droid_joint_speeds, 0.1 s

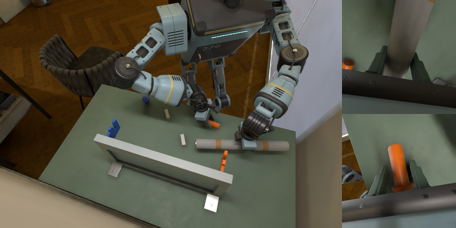R joints -52 133 55 129 58 -43 40, 428 -139 28, 25 35 -90, 81 -59 -1, 41. L joints 119 -9 -105 46 100 -79 128, 592 -59 62, -1 1 -100, 96 -28 -1, 43. Torso joints 369. Base. Camera 862 -403 883, -53 8 -85, 22 97 -5

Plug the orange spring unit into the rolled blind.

[-0.05, 0.04, 0.00, -0.04, -0.05, 0.02, 0.03, 0.63, 0.00, 0.00, 0.00, -0.01, 0.00, 0.00, -0.01, 0.70, 0.000, 0.000, 0.000, 0.00]
